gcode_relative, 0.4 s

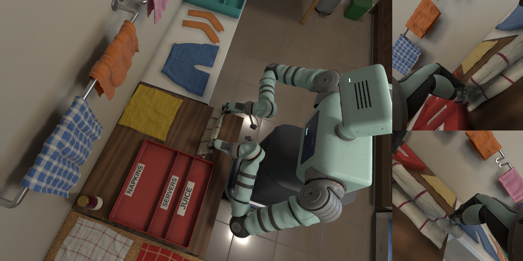R 449 -92 86, 42 0 -91, 91 0 42, 0, tips 13 37 105, 19 42 106, 3 39 106. L 457 97 83, 41 1 -91, -91 0 -41, 0, tips 13 -32 105, 18 -42 105, 3 -39 105. Base. Camera 501 429 1024, 4 -38 -92, -95 -31 8

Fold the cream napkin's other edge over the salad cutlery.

T1 G91 G1 X-20.3 Y-0.5 Z-12.5 A-0.1 B-6.8 C0.0 S0.0
T2 G91 G1 X-15.4 Y0.5 Z-12.3 A0.0 B-7.0 C0.0 S0.0
